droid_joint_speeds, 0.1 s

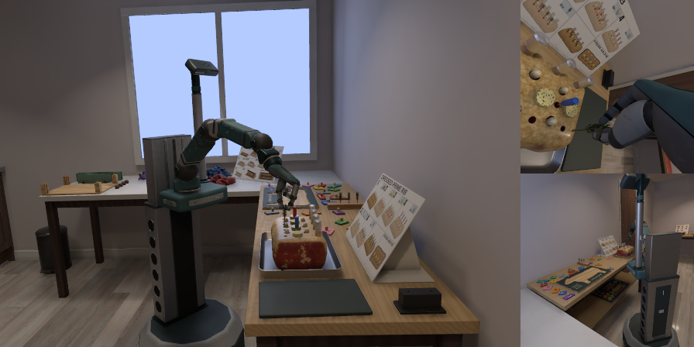R joints 8 47 55 36 -34, 809 -115 221, 11 -35 -93, 95 31 0, 3, tips 15 33 125, 16 58 127, 7 45 64. Torso joints 605. Base. Camera 1600 -1006 559, -70 69 -19, 71 71 -3

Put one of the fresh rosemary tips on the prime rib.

[0.00, 0.02, 0.04, -0.03, 0.01, 1.00, 0.000, 0.000, 0.000, 0.000, 0.000, 0.000, 0.000, 0.000, 0.000, 0.000, 0.000, 0.000, 0.00]
